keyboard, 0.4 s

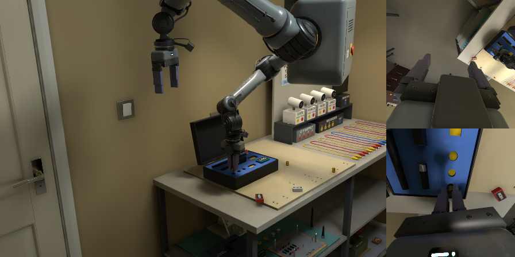R 150 703 1676, 0 100 0, 84 0 -55, 13. L -99 258 1334, 0 100 0, 44 0 90, 94. Base. Camera 803, -1 29 96, 100 4 0

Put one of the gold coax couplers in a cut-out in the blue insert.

R> f3 x7
